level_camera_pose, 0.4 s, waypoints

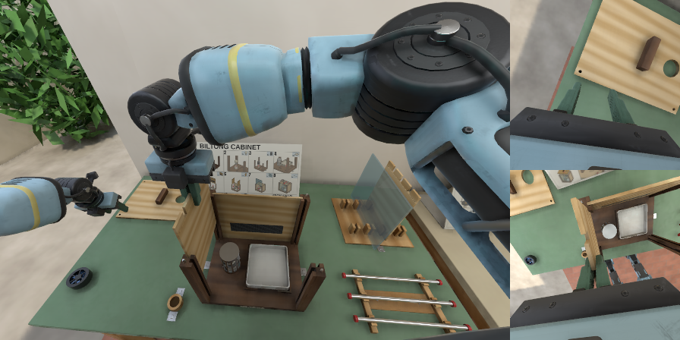R -138 318 276, 0 100 0, 100 0 -7, 6. L -527 574 445, -4 92 38, 99 0 10, 50. Base. Head -6 40. Camera 659, 0 64 76, 100 0 0
R466580319500600500600500493006 L368643361496592538599500510050 B500500500 E500500

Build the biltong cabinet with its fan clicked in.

R466600319500600500600500492000 L368643361496592538600500510050 E500501
